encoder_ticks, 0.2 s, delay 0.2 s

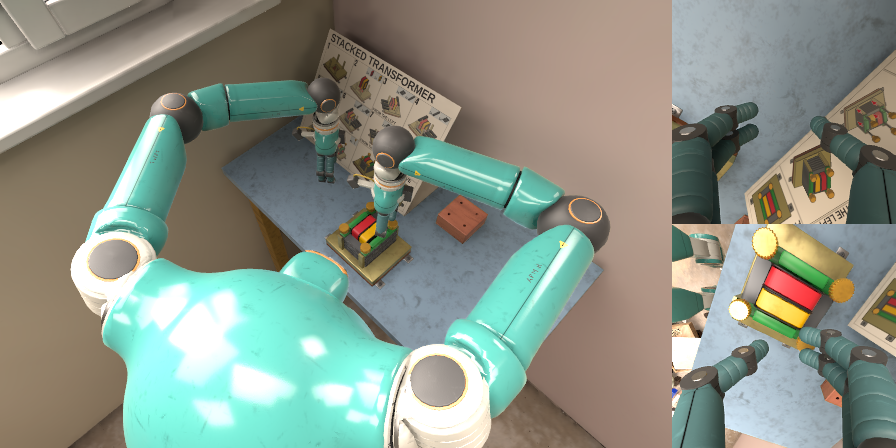R joints 88 44 -70 110 -90 90 -101, 388 -58 141, -1 2 -100, 100 9 -1, 28, tips 0 -23 146, 12 22 147, -12 22 147. L joints 90 42 -84 74 -86 78 61, 541 135 76, -1 0 -100, 98 18 0, 49, tips 0 34 146, 12 -32 147, -12 -32 147. Torso joints 484. Base. Camera -96 -183 916, 48 24 -84, 37 -93 -6
3049,2553,1254,3300,1028,3071,893,28,0,-23,146,12,22,147,-12,22,147,3073,2527,1092,2895,1069,2936,2737,49,0,34,146,12,-32,147,-12,-32,147,484,0,0,2048

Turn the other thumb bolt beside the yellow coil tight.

3048,2553,1254,3274,1029,3079,579,29,0,-23,146,12,22,147,-12,22,147,3073,2527,1092,2895,1069,2936,2737,49,0,34,146,12,-32,146,-12,-33,147,484,0,0,2048
